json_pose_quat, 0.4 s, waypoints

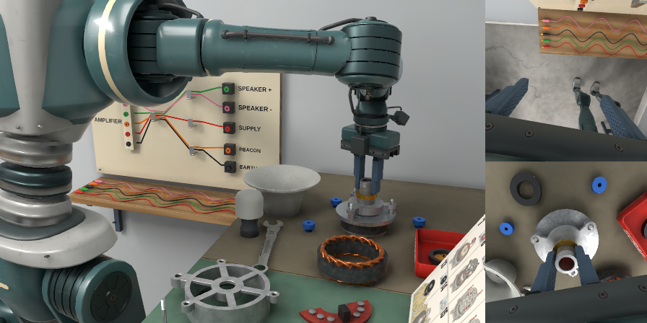R 445 -446 99, 1 -1 -100, -28 -96 0, 29. L 443 372 251, 0 0 -100, 0 -100 0, 110. Base. Camera -543 -737 481, 81 49 -31, 51 -86 -2
{"right": {"position": [0.445, -0.446, 0.099], "rotation": [0.002, 0.990, -0.142, 0.007], "gripper": 0.029}, "left": {"position": [0.443, 0.372, 0.251], "rotation": [0.000, 1.000, 0.000, 0.000], "gripper": 0.110}, "base": [0.000, 0.000, 0.000]}

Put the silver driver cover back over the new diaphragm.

{"right": {"position": [0.438, -0.443, 0.095], "rotation": [0.001, 0.990, -0.142, 0.001], "gripper": 0.021}, "left": {"position": [0.442, 0.372, 0.251]}}
